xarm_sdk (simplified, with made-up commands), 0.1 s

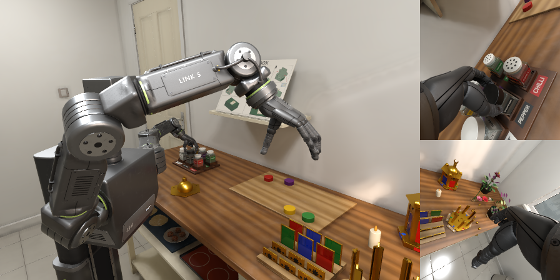R 568 -107 1299, 0 0 -100, 100 0 0, 81, tips 13 -10 103, 18 89 104, 3 90 105, -11 90 102, -24 88 86. L -3 806 953, 1 0 -100, -86 -50 0, 43, tips 13 -10 105, 20 -65 106, 5 -66 106, -8 -35 47, -18 -35 43. Base. Camera 570 -663 1491, -28 92 -29, 96 28 -5
right.set_servo_cartesian([567.6, -107.4, 1299.0, -179.9, 0.1, 89.9])
right.set_gripper_position(850)
right.move_thumb(12.6, -10.4, 103.3)
right.move_index(17.7, 89.0, 104.3)
right.move_middle(3.3, 89.6, 105.3)
right.move_ring(-10.5, 89.9, 102.2)
right.move_little(-23.7, 87.9, 85.8)
left.set_servo_cartesian([-3.3, 806.3, 953.1, -179.9, -0.4, -59.7])
left.set_gripper_position(452)
left.move_thumb(13.3, -10.4, 104.8)
left.move_index(20.4, -65.4, 105.7)
left.move_middle(5.5, -66.3, 105.8)
left.move_ring(-8.1, -34.9, 47.3)
left.move_little(-18.2, -34.8, 43.2)
base.move(0.0, 0.0, 0.0)

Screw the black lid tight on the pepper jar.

right.set_servo_cartesian([567.5, -107.3, 1299.0, -179.9, 0.1, 89.9])
left.set_servo_cartesian([-3.8, 807.1, 952.0, -180.0, -0.4, -46.7])
left.set_gripper_position(475)
left.move_thumb(13.4, -9.9, 104.7)
left.move_index(20.4, -67.4, 105.7)
left.move_middle(5.5, -68.3, 105.8)
left.move_ring(-8.1, -34.1, 48.2)
left.move_little(-17.7, -34.0, 43.8)
base.move(0.1, 0.0, 0.0)
